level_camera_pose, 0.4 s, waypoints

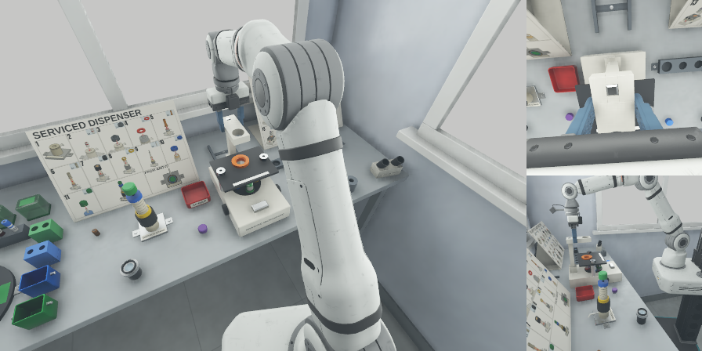R -99 430 634, 0 100 0, 89 0 45, 52. Base. Camera 1525, 0 72 69, 100 0 0
R475607409500600500589500545052 B500500500

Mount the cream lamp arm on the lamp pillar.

R475605409500600500589500545063
